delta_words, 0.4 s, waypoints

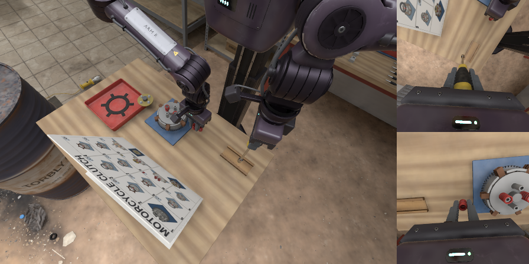R 11 612 356, 0 100 -1, -76 1 65, 19. L 159 397 196, 1 100 0, 35 0 93, 29. Base. Camera 1539, 4 88 47, 100 -4 0

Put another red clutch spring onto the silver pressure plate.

R left 64 up 26 away 32 tipaway 0 close 19 L right 0 tipaway 0 close 29 B500500500
